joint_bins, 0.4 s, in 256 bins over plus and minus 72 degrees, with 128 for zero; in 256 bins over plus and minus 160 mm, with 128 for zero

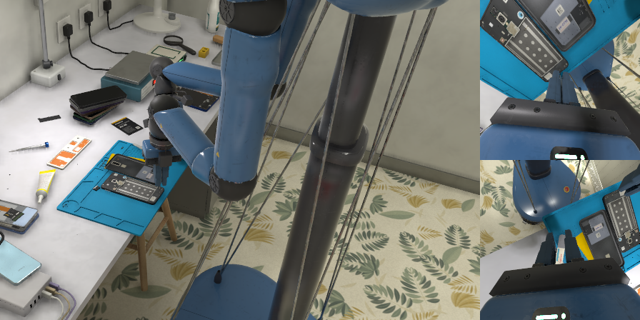R joints 1 -1 89 20 -108 14, 349 -146 51, -34 33 -88, 25 93 26, 22. L joints -40 -9 102 0 -93 167, 310 25 55, 0 0 -100, -79 -62 0, 7. Torso joints 747. Base. Camera -130 1092 989, 17 -79 -59, -94 -30 13

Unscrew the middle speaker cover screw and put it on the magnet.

128 128 128 128 128 128 59 128 128 128 128 128 128 1 123 128 128 128
